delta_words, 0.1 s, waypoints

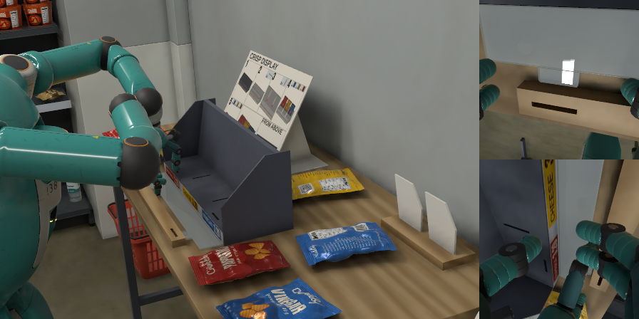R -221 607 1500, 25 85 46, -82 44 -36, 28, tips 0 -23 145, 12 22 147, -12 22 147. L -283 673 1633, -9 97 23, 33 25 -91, 101, tips 0 60 145, 12 -58 146, -12 -58 146. Base. Camera 672, -2 36 93, 100 7 0

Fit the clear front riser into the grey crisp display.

R right 0 tipaway 0 close 1t500500500i500500500m500500500 L right 4 up 10 away 2 ccw 1 close 1t500499500i500499501m500499501
